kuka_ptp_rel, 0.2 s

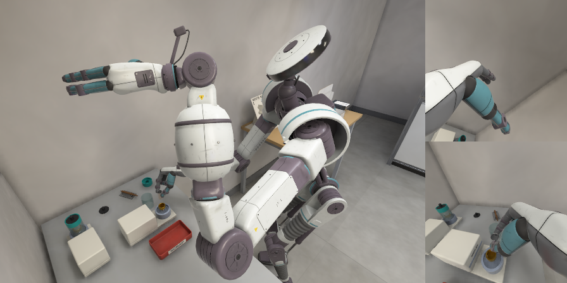R joints 49 5 -46 115 -19 -96 99, 686 109 137, 44 43 -79, 71 -71 0, 9, tips 22 38 153, 24 78 155, 9 56 79. L joints 90 46 -9 125 30 -95 112, 693 344 766, 87 -47 -15, -48 -87 -7, 119, tips 21 14 152, 30 -130 154, 6 -130 154. Torso joints 467. Base. Camera 390 896 923, 4 -84 -53, -100 -3 -2

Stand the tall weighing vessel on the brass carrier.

R: PTP_REL {A1 -0.42, A2 -1.19, A3 -0.92, A4 -1.05, A5 -1.32, A6 0.31, A7 0.59}
R: GRIP(0.0)
L: PTP_REL {A1 0.14, A2 -0.09, A3 -0.17, A4 0.01, A5 -0.10, A6 -0.10, A7 0.03}
